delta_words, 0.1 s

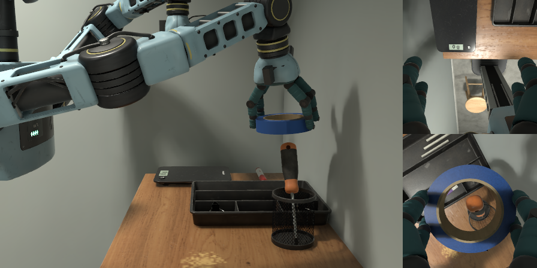R 164 118 866, 20 95 24, 87 -6 -49, 98, tips 19 -56 133, 19 58 132, -19 58 132, -19 -58 132. L -62 21 1183, 0 100 0, 0 0 -100, 112, tips 19 66 131, 19 -66 131, -19 -66 131, -19 66 131. Camera 1250, 0 17 99, 100 1 0

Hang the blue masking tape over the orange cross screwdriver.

R right 9 near 3 tipright 1 close 15t500514502i500474503m500474503r500527503 L right 0
